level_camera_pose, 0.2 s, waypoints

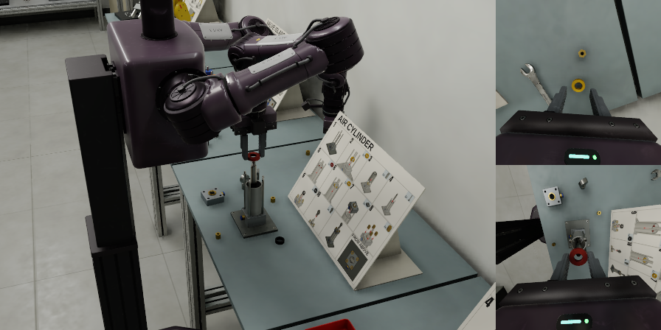R 13 742 1283, 0 100 1, 95 -1 32, 35. L 271 925 1646, 0 100 0, 20 0 98, 44. Base. Camera 966, 0 52 86, 100 0 0
R503685571500600501595499532035 L568731662500600500520500598044 B500500500

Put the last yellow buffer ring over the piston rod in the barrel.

R503685571500600501595499532000 L568731661500600500520500598044
